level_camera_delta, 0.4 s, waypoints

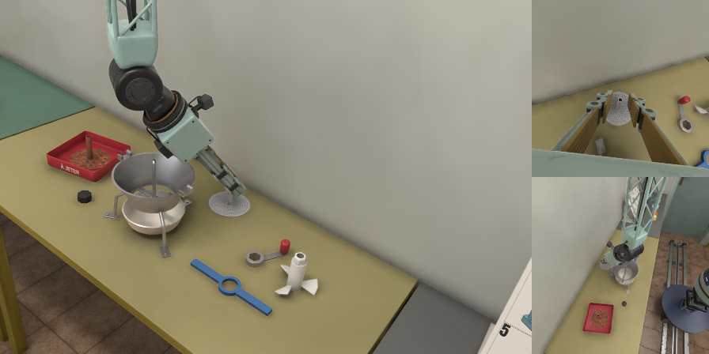R 0 645 933, 56 78 28, 45 0 -89, 39. Camera 714, 7 55 83, 99 -12 0

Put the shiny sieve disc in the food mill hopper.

R500500500500499500461
